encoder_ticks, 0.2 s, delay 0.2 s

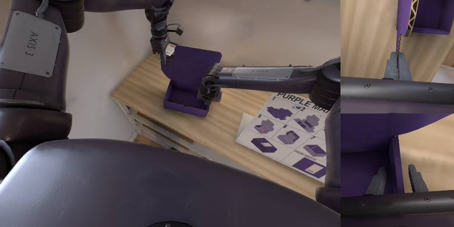R joints 93 14 -121 87 -62 -23 -17, 566 -91 41, 43 -16 -89, -4 -99 16, 40. L joints 111 18 -129 60 -69 39 -139, 622 186 198, -4 -11 -99, -100 1 4, 2. Torso joints 738. Base. Camera 119 17 630, 45 12 -88, 26 -97 0
3105,2208,674,3036,1344,1781,1859,40,3316,2255,582,2729,1261,2493,471,2,738,0,0,2048

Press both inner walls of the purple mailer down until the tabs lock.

3105,2208,674,3037,1343,1781,1860,40,3347,2260,577,2735,1236,2513,461,40,738,0,0,2048
